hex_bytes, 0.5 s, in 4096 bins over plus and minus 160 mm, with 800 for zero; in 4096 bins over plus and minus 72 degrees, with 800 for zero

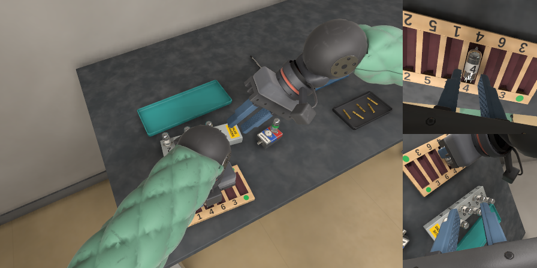R 60 411 313, -64 77 -8, -76 -64 -9, 30. L -13 559 211, 0 100 0, 93 0 36, 25. Camera 1396, -4 82 58, 100 5 0

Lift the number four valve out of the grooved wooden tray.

800800800800800800B987FD806881800800800E15
